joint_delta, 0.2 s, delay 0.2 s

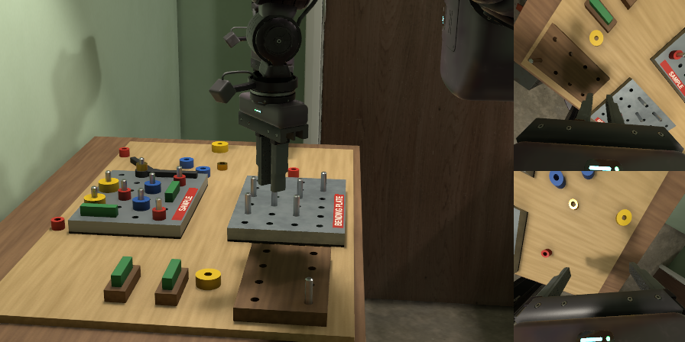R joints 121 61 -134 108 -70 8 -77, 444 -334 119, 0 0 -100, 50 -87 0, 110. L joints 116 47 -121 124 -71 8 23, 394 184 142, 0 0 -100, 63 -78 1, 24. Torso joints 778. Base. Camera 297 1242 523, 11 -94 -33, -99 -11 0

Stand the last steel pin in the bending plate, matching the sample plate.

R499499500500501500500500 L545715417556456436340500 B500500500
